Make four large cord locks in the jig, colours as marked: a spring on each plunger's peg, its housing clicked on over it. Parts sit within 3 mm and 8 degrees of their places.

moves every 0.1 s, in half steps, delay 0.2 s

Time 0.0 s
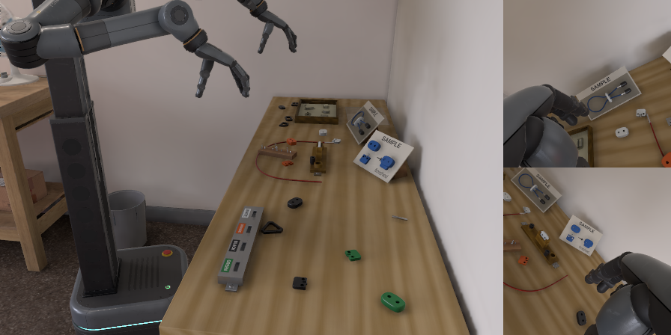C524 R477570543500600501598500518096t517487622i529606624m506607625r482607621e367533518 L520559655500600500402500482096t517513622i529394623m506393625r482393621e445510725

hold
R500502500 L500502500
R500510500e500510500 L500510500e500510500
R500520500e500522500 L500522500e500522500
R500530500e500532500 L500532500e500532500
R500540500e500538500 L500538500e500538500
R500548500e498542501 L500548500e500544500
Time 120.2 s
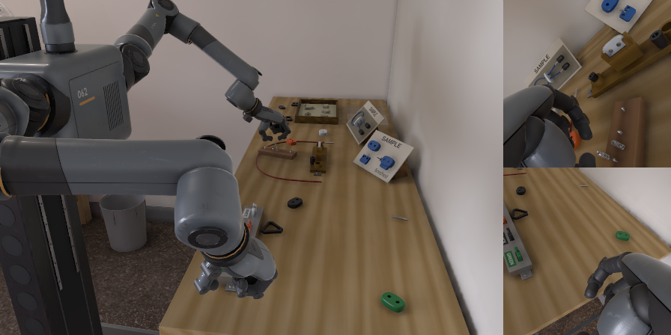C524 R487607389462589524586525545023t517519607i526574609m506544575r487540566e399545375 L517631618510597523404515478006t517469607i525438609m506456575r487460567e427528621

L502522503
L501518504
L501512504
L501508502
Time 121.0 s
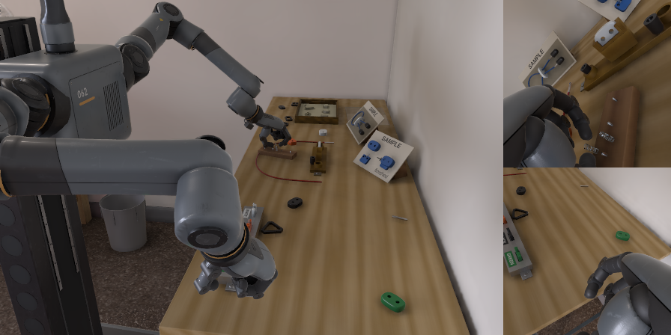C524 R487607389462589524586525545023t517519607i526574609m506544575r487540566e399545375 L518637620509597523404515478006t517469607i525438609m506456575r487460567e430531622

L498498497500498500500t500496500i500503500
Lt500493500i500505500
L502500499t500494500i500505500
Li500505500
L500500500t500498500i500505500
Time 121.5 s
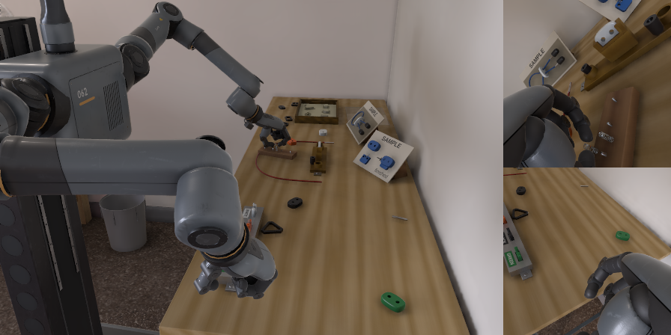C524 R487607389462589524586525545023t517519607i526574609m506544575r487540566e399545375 L518637619509597523404515477000t517464608i525443609m506456575r487460567e430531622

Lt500501500i500503500
Lt500500499i500501499m500500499r500500499
Li500501498m500500497r500500497
Lt501497498i500502498
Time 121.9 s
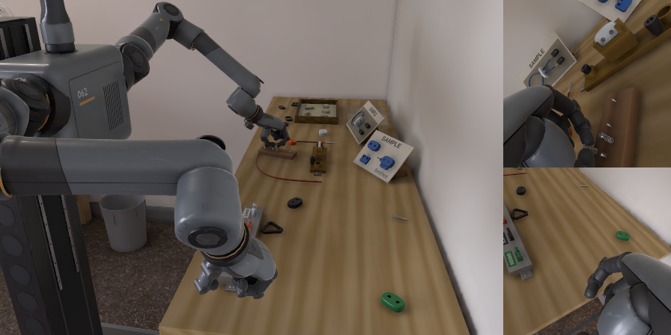C524 R487607389462589524586525545023t517519607i526574609m506544575r487540566e399545375 L518637619509597523404515477000t517464608i525446609m506456575r487460566e430531622

Lt501497499m500500497r500500497
Lm500500497
Li500502500r500499498
hold
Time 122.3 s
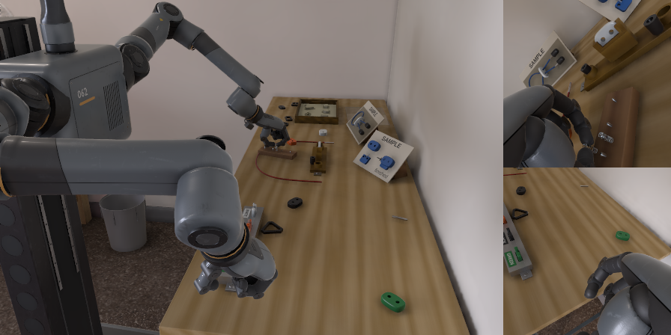C524 R487607389462589524586525545023t517519607i526574609m506544575r487540566e399545375 L518637619509597523404515477000t517463607i525446608m506456571r487460563e430531622

L500498500m500500499
L499490498
L498480494
L495468476
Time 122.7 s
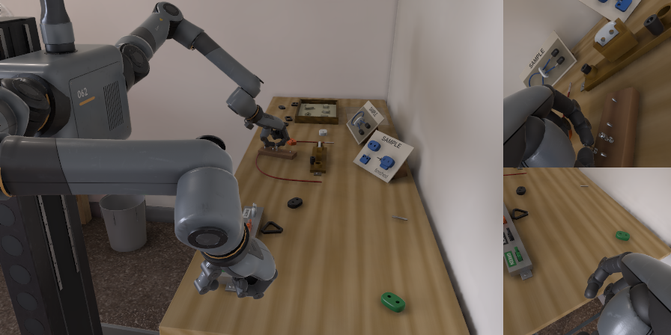C524 R487607389462589524586525545023t517519607i526574609m506544575r487540566e399545375 L518636619509597523404515477000t517463607i525446609m506456569r487459562e430530622

L493458456
L490452434
L486454414
L483460401
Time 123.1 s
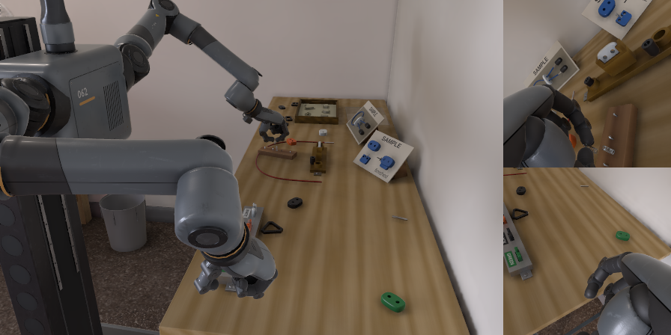C524 R487607389462589524586525545023t517519607i526574609m506544575r487540566e399545375 L516627610509597523404515477000t517463607i525446609m506456569r487459562e427526621

L484466398
L484472396
L482478392
L482482392
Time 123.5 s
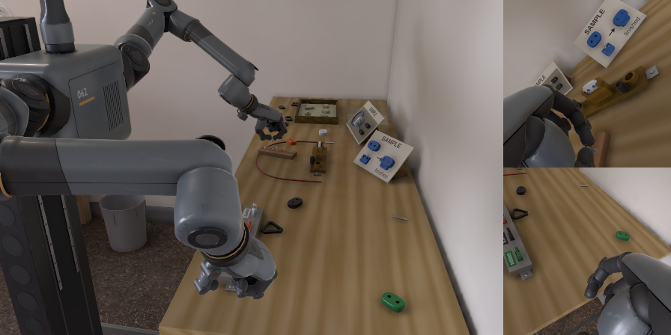C524 R487607389462589524586525545023t517519607i526574609m506544575r487540566e399545375 L513620588509597523404515477000t517463607i525446609m506456569r487459562e429527621

L482488392
L483492390e575556488
L483494390
L483496390
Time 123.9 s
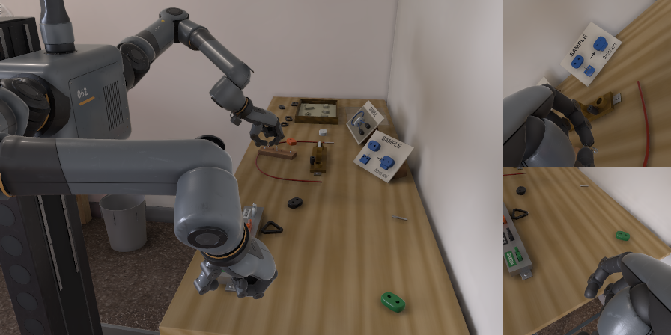C524 R487607389462589524586525545023t517519607i526574609m506544575r487540566e399545375 L508617564509597523404514477000t517463607i525446609m506456569r487459562e441538620

L481500391
L483498390
L483500390
L481500391e584546408
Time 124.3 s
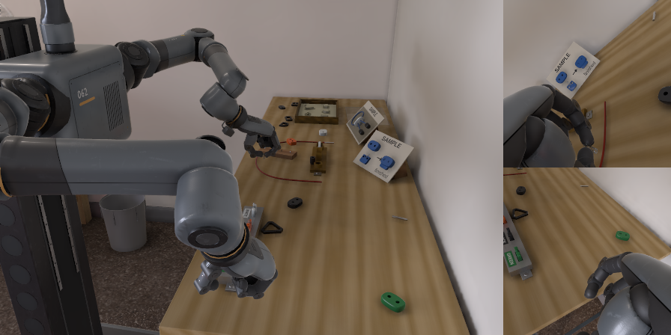C524 R487607389462589524586525545023t517519607i526574609m506544575r487540566e399545375 L504616540509597523404514477000t517463607i525446609m506456569r487459562e461553609

L481502391e580516396
L480502389e575490385
L480502389e564476376
L481504391e549470372
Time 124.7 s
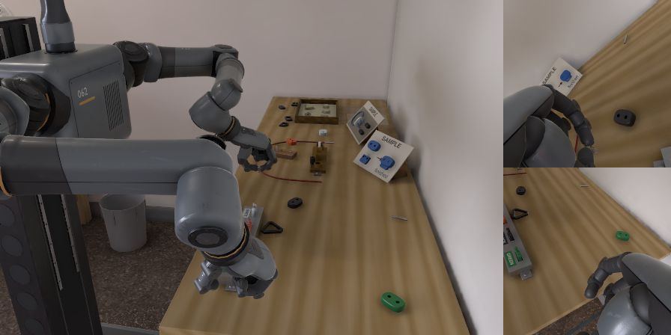C524 R487607389462589524586525545023t517519607i526574609m506544575r487540566e399545375 L500616516509597523404514476000t517463607i525446609m506456569r487459562e479558587

L482506392e534466372
L482508392e521464372
L481510391e507464369
L482514392e494466374
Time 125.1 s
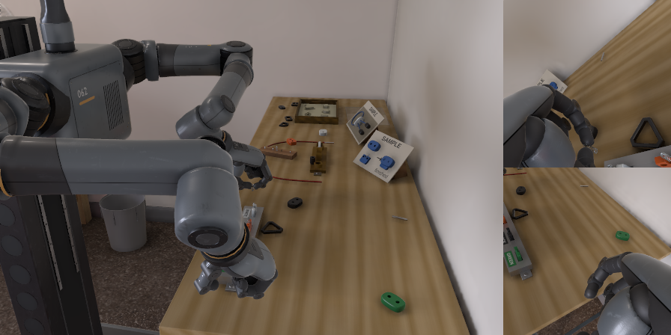C524 R487607389462589524586525545023t517519607i526574609m506544575r487540566e399545375 L496618492509597523404514476000t517463607i525446609m506456569r487459562e487550558

L480520394e480464376
L482524395e468470376
L483526397e461492387
L484530406
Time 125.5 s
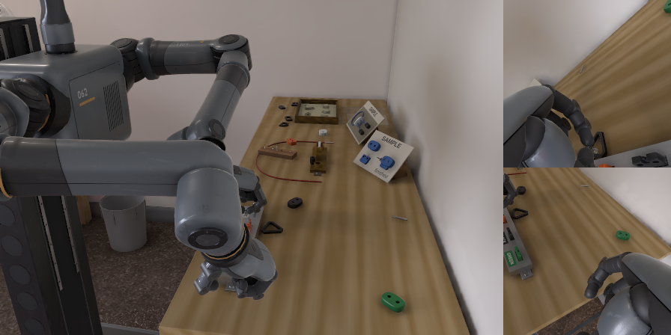C524 R487607389462589524586525545023t517519607i526574609m506544575r487540566e399545375 L492622468508597524404514476000t517463607i525446609m506456569r487459562e483543530

L485530417t500498500i500503498
L489522437
L493514459
L496508481
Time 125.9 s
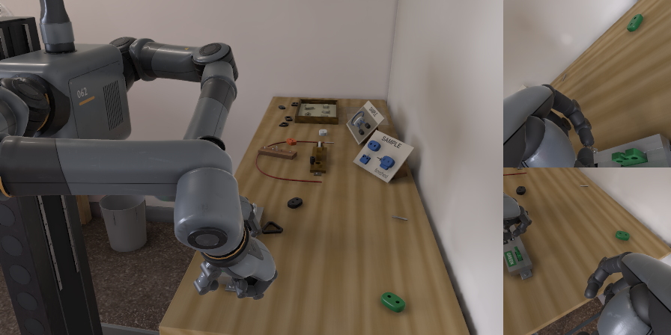C524 R487607389462589524586525545023t517519607i526574609m506544575r487540566e399545375 L489628450508597524404514476000t517464608i525446609m506456569r487459562e475548512

hold
hold
hold
hold
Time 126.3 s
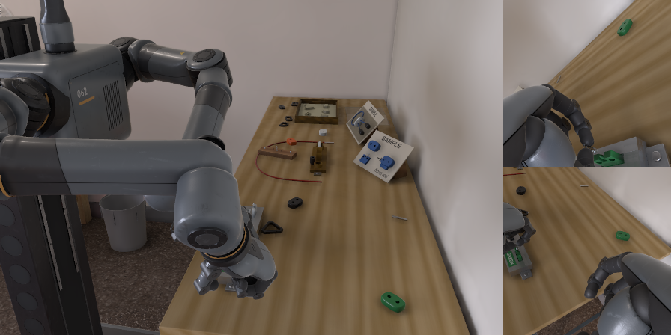C524 R487607389462589524586525545023t517519607i526574609m506544575r487540566e399545375 L489629447508597523404513476000t517464608i525446609m506456569r487459562e473549510

hold
L498502501
L498504504
L498506504502502499500
L498504501
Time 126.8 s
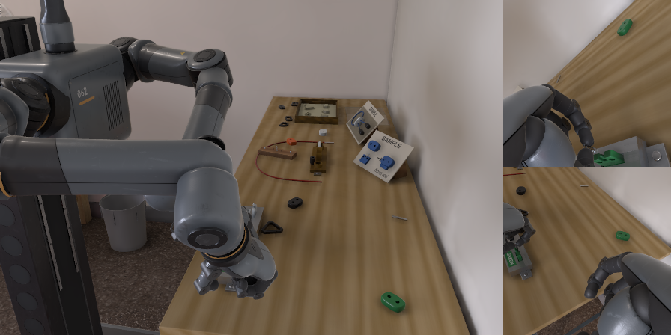C524 R487607389462589524586525545023t517519607i526574609m506544575r487540566e399545375 L488629448508597523404513476000t517464608i525446609m506456569r487459562e474550511

L498502501
hold
hold
L500500500
hold
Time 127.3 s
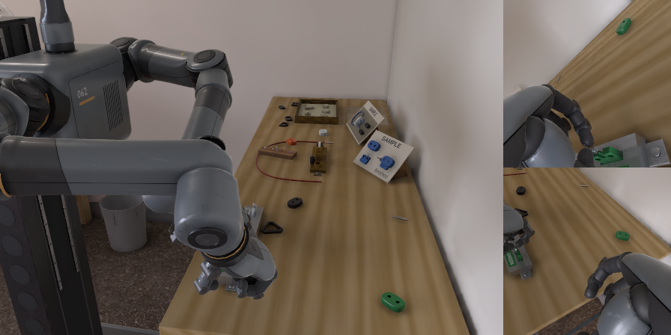C524 R487607389462589524586525545023t517519607i526574609m506544575r487540566e399545375 L488630448509597523404514477000t517464608i525446609m506456569r487459562e473550511

L500504500
L500506500498498501500
L498504501
L498502501
L500504500
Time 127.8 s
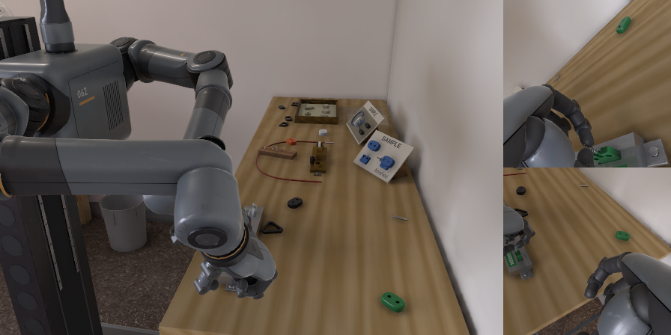C524 R487607389462589524586525545023t517519607i526574609m506544575r487540566e399545375 L488631448508597523404513476000t517464608i525446609m506456569r487459562e473551511

L500504500
L500504500
L500498500
Lt501497498i500502499
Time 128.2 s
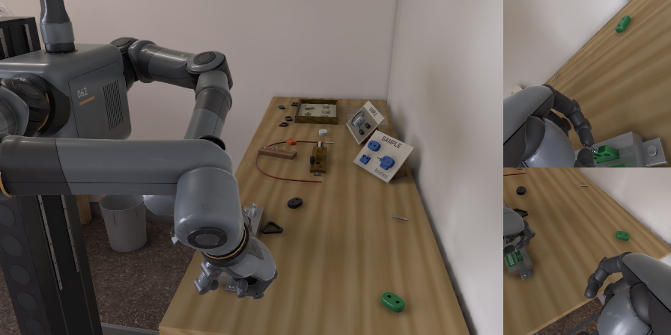C524 R487607389462589524586525545023t517519607i526574609m506544575r487540566e399545375 L488632448508597523404513476000t517464608i525446609m506456569r487459562e473551510

hold
hold
hold
hold
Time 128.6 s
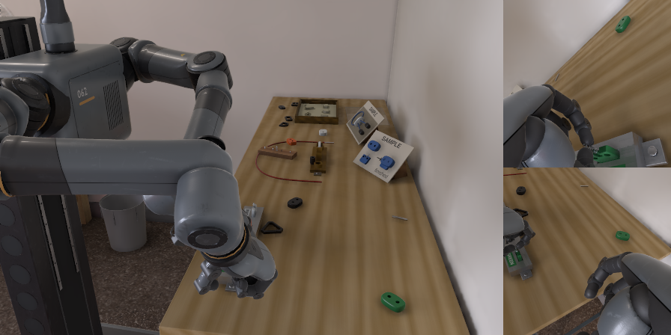C524 R487607389462589524586525545023t517519607i526574609m506544575r487540566e399545375 L488631448508597523404513476000t517463607i525446609m506456569r487459562e473551510

hold
L498500501
L498502501
hold
L501502502502502499500
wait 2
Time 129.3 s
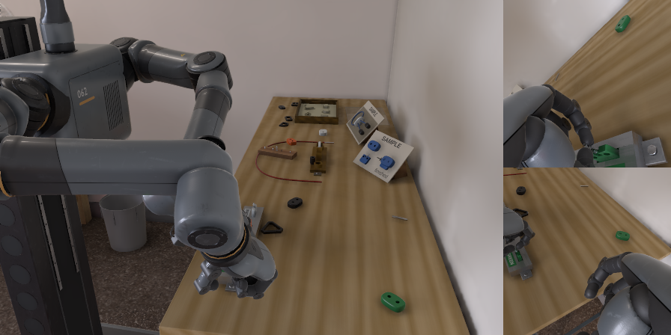C524 R487607389462589524586525545023t517519607i526574609m506544575r487540566e399545375 L488632448508597523404514477000t517463607i525446609m506456569r487459562e473551510

hold
hold
L500502500498500501500
L500504500
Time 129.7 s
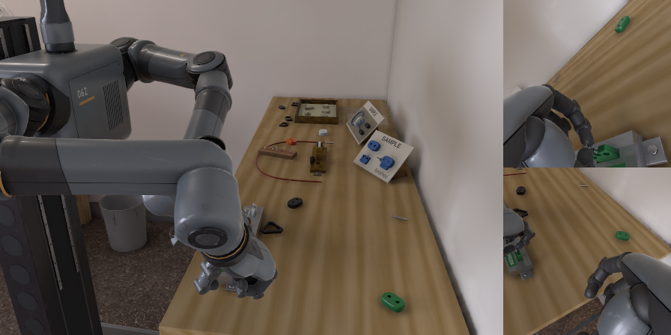C524 R487607389462589524586525545023t517519607i526574609m506544575r487540566e399545375 L488632448509597524404514477000t517463607i525446609m506456569r487459562e473551510

L500504500
hold
hold
Lt501498500i500501500
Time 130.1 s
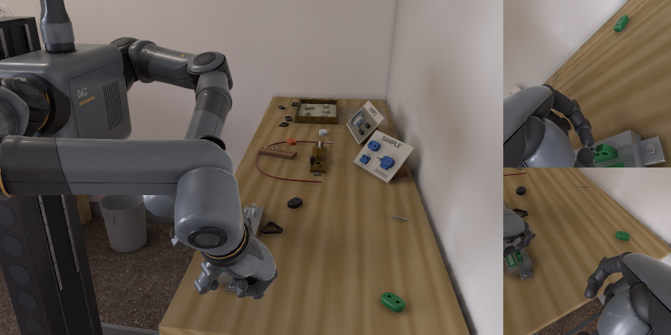C524 R487607389462589524586525545023t517519607i526574609m506544575r487540566e399545375 L488632448508597523404513477000t517463607i525446609m506456569r487459562e473551510

L498500501t500499500
Lt500501500i500499500
hold
L500500500t500502499i500498499
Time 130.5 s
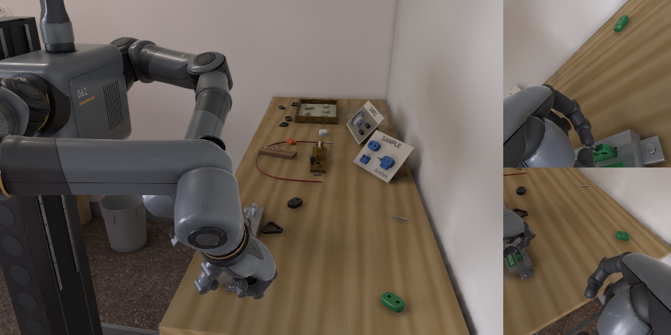C524 R487607389462589524586525545023t517519607i526574609m506544575r487540566e399545375 L488633448508597523404513477000t517464608i525445609m506456569r487459562e473551510

Lt500503500i500497500
Lt500504500i500496500
Lt500502500i500496500m500500502r500501502
Lm500500504r500501503
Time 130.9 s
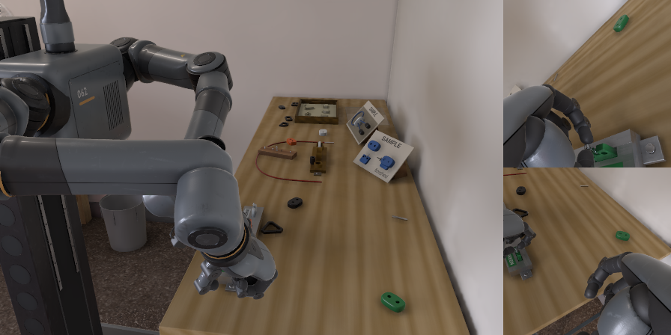C524 R487607389462589524586525545023t517519607i526574609m506544575r487540566e399545375 L488633448508597523404513477001t517467607i525442609m506456569r487459562e473551510

Lm500500505r500501504
Lt501500500
L500490500m500500502r500500502
L500480500500498500500
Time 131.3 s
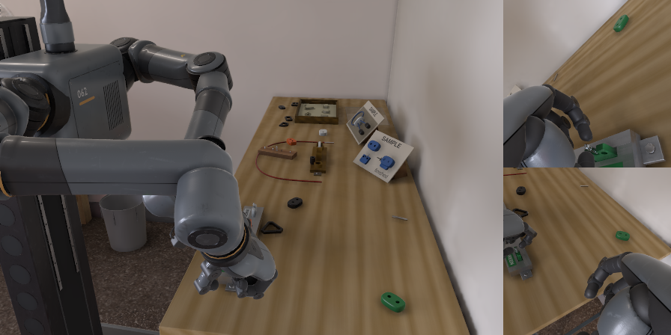C524 R487607389462589524586525545023t517519607i526574609m506544575r487540566e399545375 L488633448508597523404513477003t517468607i525440609m506456574r487460565e473551510

L501468509500496500500
L502460520500496500500
L507458544500492500500
L512464568500486500500t500502500i500498500
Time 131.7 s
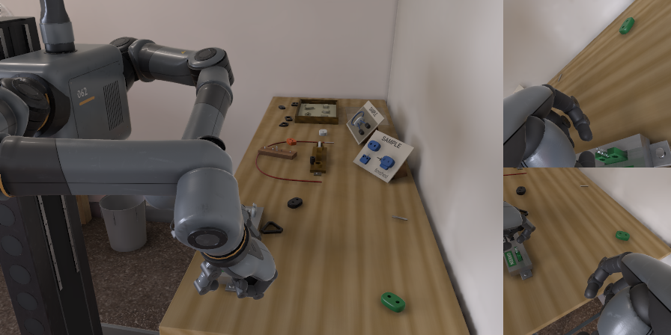C524 R487607389462589524586525545023t517519607i526574609m506544575r487540566e399545375 L488626450508597523404513475003t518468607i525440609m506456574r487460566e475547513

L517470586500482500500
L519478599500480500500e523446563
L521484608501480502500e515436563
L519486609501478502500e515452573
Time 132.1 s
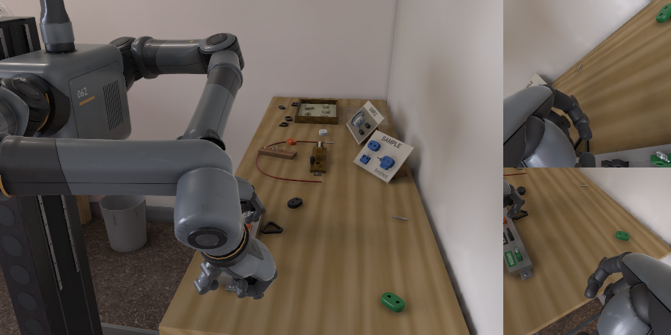C524 R487607389462589524586525545023t517519607i526574609m506544575r487540566e399545375 L491620467505597523408513464006t517469607i525438609m506456574r487460566e481539526

L517488610503478500500e517474582
L520492611503478500500e513480587
L520496611501478502500e507486586
L519496609500478500500
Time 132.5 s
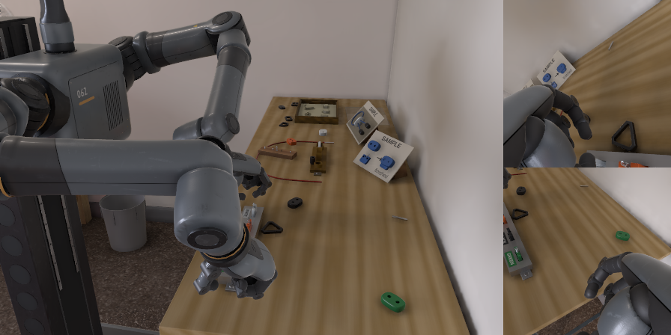C524 R487607389462589524586525545023t517519607i526574609m506544575r487540566e399545375 L495617491501597524414513450006t517469607i525438609m506456574r487460566e484531543

L519496609502478499500
L519498609503478500500
L519500609501480502500
L518500608501480502500
